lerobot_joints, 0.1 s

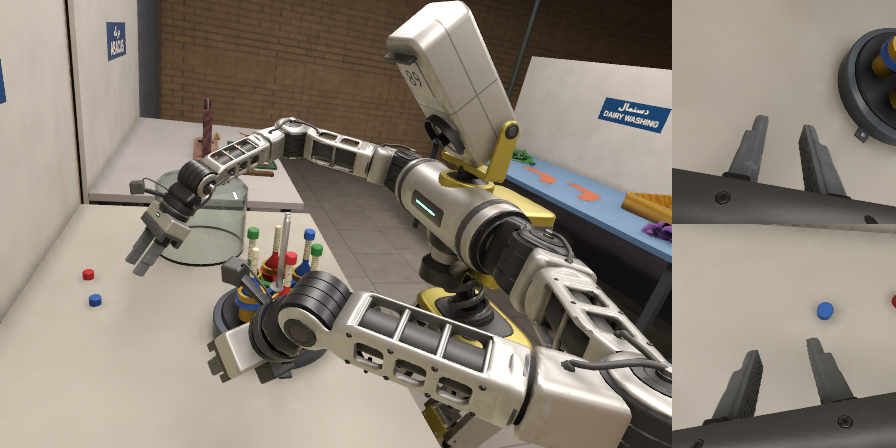R joints 96 35 -108 80 -99 45 29, 632 -154 114, 53 22 -82, 38 -92 -1, 42. L joints 98 68 -98 110 -72 51 -25, 475 202 172, 32 -56 -77, -87 -50 0, 30. Torso joints 331. Base. Camera 525 645 571, -32 -86 -39, -95 28 16
{"right_j1.pos": 96.5, "right_j2.pos": 35.3, "right_j3.pos": -108.0, "right_j4.pos": 80.2, "right_j5.pos": -98.7, "right_j6.pos": 44.8, "right_j7.pos": 29.3, "right_grip.pos": 38, "left_j1.pos": 97.6, "left_j2.pos": 68.3, "left_j3.pos": -97.8, "left_j4.pos": 109.5, "left_j5.pos": -71.9, "left_j6.pos": 51.1, "left_j7.pos": -25.0, "left_grip.pos": 27, "t1.pos": 330.9, "forward.pos": 0.0, "left.pos": 0.0, "turn_left.pos": 0.0}

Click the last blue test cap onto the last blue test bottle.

{"right_j1.pos": 91.0, "right_j2.pos": 30.2, "right_j3.pos": -107.9, "right_j4.pos": 67.1, "right_j5.pos": -98.7, "right_j6.pos": 39.1, "right_j7.pos": 26.7, "right_grip.pos": 38, "left_j1.pos": 97.4, "left_j2.pos": 68.3, "left_j3.pos": -97.8, "left_j4.pos": 109.5, "left_j5.pos": -71.9, "left_j6.pos": 50.9, "left_j7.pos": -25.2, "left_grip.pos": 27, "t1.pos": 332.1, "forward.pos": 0.0, "left.pos": 0.0, "turn_left.pos": 0.0}
